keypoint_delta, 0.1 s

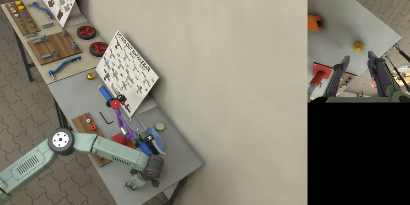R 64 1201 489, -29 95 14, -43 0 -90, 50. Base. Camera 1263, 11 78 62, 99 -14 0

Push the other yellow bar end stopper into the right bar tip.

R502502500499500501498500502 B500500500
